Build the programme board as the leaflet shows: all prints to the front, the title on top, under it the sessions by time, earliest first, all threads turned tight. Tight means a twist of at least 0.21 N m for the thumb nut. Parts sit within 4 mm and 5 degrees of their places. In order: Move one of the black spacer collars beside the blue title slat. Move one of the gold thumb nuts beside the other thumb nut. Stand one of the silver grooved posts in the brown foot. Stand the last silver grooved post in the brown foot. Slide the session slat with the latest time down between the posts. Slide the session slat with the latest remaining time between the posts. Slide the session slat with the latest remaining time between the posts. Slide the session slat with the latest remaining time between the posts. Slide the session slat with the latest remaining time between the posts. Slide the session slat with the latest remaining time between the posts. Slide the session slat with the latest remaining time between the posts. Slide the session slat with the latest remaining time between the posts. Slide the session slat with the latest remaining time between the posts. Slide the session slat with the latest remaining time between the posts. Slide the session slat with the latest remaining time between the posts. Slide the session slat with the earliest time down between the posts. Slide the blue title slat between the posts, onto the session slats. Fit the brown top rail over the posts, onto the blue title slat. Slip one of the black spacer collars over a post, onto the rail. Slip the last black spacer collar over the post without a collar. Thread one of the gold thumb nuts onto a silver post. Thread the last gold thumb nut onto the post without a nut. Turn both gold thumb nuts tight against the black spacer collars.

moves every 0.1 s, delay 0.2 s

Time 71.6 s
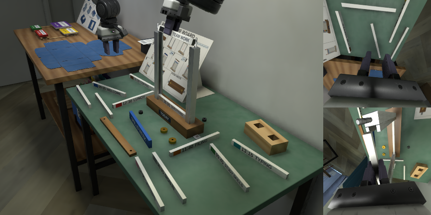C530 R505573501471594482581534548011e525524428 L444605545500600500415500447030e391506579

hold
R501501502
R502503504499499500500
R503504506
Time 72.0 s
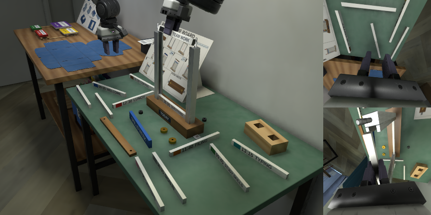C530 R505573501472594482581534548011e525524428 L443605545500600500415500447030e391506579

R502504506
R502504504502499498500
R502503502504499494500
R501503499508499488500
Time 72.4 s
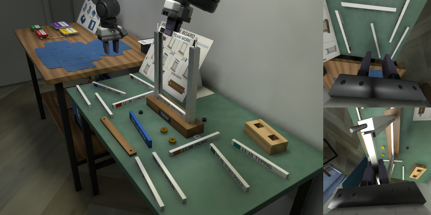C530 R506575504473594481580533549011e523524431 L443605545500600500415500447030e391506579

R500504498511499484500e509496485
R499506497511500483500
R499505498509500486500
R499504499506500492500
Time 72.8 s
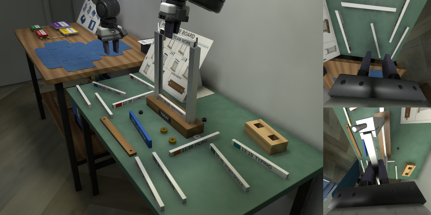C530 R506576503493600495584509553011e526523426 L444605545500600500415500447030e391506579

hold
hold
hold
R500512500
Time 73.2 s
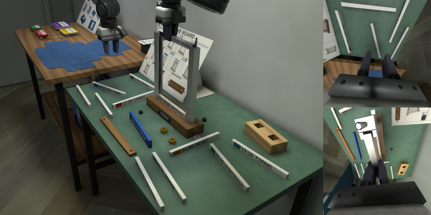C530 R506578503500600500585500553011e527524424 L443605545500600500415500447030e391506579

R500525500
R499539500
R500548500
R500554500
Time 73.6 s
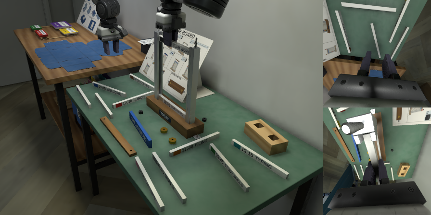C530 R506584503500600500585500553011e525526424 L443605545500600500415500447030e391506579

R500554500500500499500
R500554500
R500554500e480520509
R500554500e478519511
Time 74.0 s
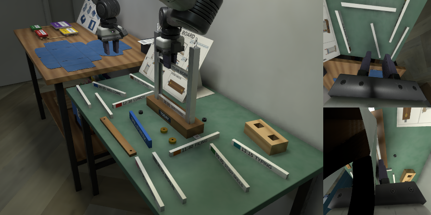C530 R506607503500600499585500553011e519536426 L443605545500600500415500447030e391506579

R500553500e474519513
R500549500
R500542500
R500530500
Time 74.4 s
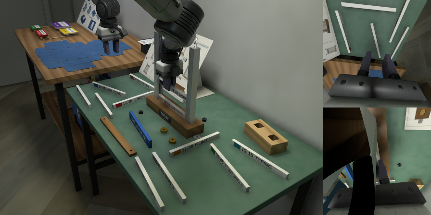C530 R506632503500600499585500553011e505546432 L443605545500600500415500447030e391506579

R500518500
R501507501
R501502501
hold
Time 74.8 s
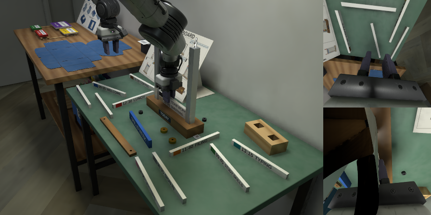C530 R506641503500600500585500553011e499549435 L443605545500600500415500447030e391506579

hold
R500500500
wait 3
R500500500500500500521 L500502498501493501500
L499505494502485501500
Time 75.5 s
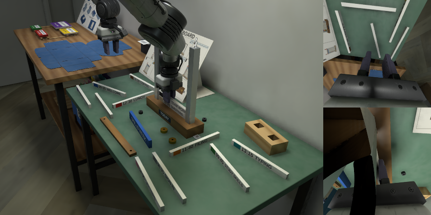C530 R506641503500600500585500553011e498549435 L443605545500600500415500447030e391506579

L498510490502475502500
L498513487502467503500
L497516484503460504500
L496517481503456505500e510522492
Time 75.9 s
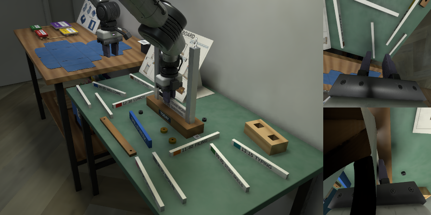C530 R506641503500600500585500553011e498549435 L443608542497600502433499426030e392509578

L496518480502454506500e509522491
R500499500 L497517481501454506500e506521491
R499489500 L496518480500454506500e502522490
R497479498 L496518480499453505500e499522490
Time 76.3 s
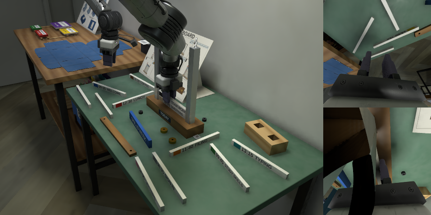C530 R506641503500600500585500553025e498549435 L442616534487599499498499400030e396521573

R487474491 L498517479498454505500e496520491
R473477482 L498517479497454505500e494520491
R461484470499500500500 L497518479496454505500e490520490
R460493459498501500500 L497518479496454504500e487518490
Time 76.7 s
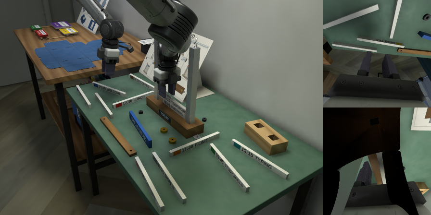C530 R502632501501600500585499553032e505548430 L441623526484598489555499416030e395528570

R472501448496502499500 L499517479495454503500e485517490
R487505440495502498500 L500518480495454502500e482518490
R497507436494503497500 L500518480495454501500e479518489
R501508435493503497500 L500517481495456500500e477517488
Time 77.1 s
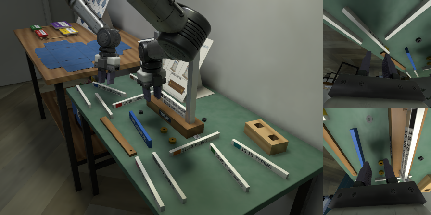C530 R489630479503600496586500551032e513550411 L440631516494596471597500477030e389538565

R502508436493503497500 L500514484495462499500e478515488
R502508436493503497500 L500511488496469498500
R502507436493503497500 L501508491497476498500
R503507436493503497500 L500506493498483499500
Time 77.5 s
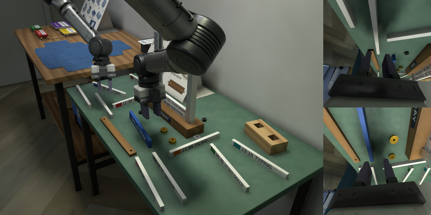C530 R490633452507599486588500548032e517550392 L440638509512593466594500533030e380544560

R503507437494503497500 L501503497499491500500
R503507437494503497500
R502507437493502497500e500491462
R502507437493502497500e499489465 L499500500
